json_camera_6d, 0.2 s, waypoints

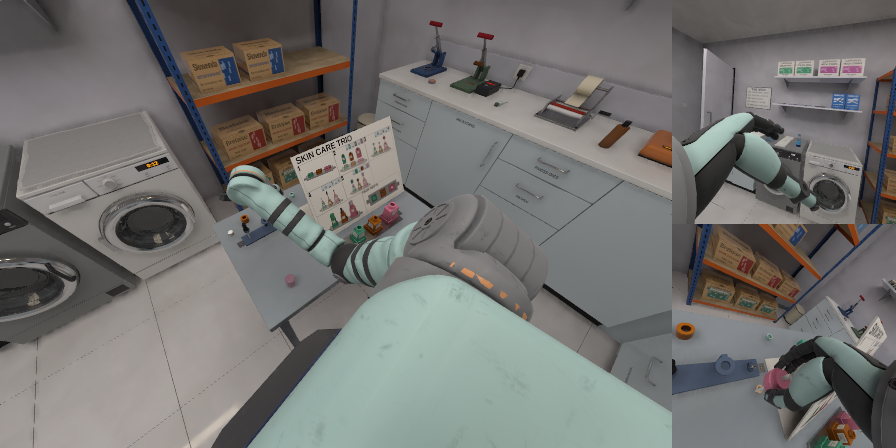R -188 -50 695, -1 62 78, 23 -76 61, 25, tips 13 20 104, 20 57 105, 5 58 105. L -518 287 2, -9 -40 91, 91 35 24, 81, tips 13 10 103, 18 -89 104, 3 -89 105. Base. Head -49 51. Camera 655, 1 -63 -78
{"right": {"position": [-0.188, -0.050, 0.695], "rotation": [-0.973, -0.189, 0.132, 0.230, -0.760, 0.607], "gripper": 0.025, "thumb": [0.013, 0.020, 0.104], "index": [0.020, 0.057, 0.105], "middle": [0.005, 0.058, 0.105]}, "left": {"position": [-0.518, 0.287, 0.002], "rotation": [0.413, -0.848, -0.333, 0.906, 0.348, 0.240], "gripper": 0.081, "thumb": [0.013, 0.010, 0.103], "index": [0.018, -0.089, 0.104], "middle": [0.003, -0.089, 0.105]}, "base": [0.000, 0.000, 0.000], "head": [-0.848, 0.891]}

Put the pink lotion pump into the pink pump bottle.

{"right": {"position": [-0.149, -0.040, 0.684], "rotation": [-0.998, -0.058, 0.039, 0.070, -0.778, 0.624], "gripper": 0.011, "thumb": [0.014, 0.039, 0.099], "index": [0.019, 0.047, 0.103], "middle": [0.005, 0.051, 0.102]}, "left": {"position": [-0.517, 0.287, 0.002], "rotation": [0.413, -0.848, -0.332, 0.906, 0.347, 0.240], "gripper": 0.081, "thumb": [0.013, 0.010, 0.103], "index": [0.018, -0.089, 0.104], "middle": [0.003, -0.089, 0.105]}, "base": [0.000, 0.000, 0.000], "head": [-0.847, 0.891]}
